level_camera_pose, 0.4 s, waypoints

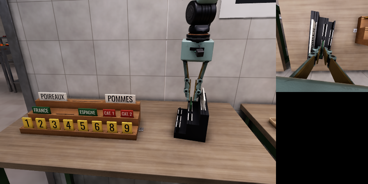R 235 322 738, 0 100 0, -96 0 27, 16. Base. Camera 455, -1 38 93, 100 2 0
R559581435500600500404500527016 B500500500

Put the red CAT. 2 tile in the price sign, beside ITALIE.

R553571433500600500401500513016
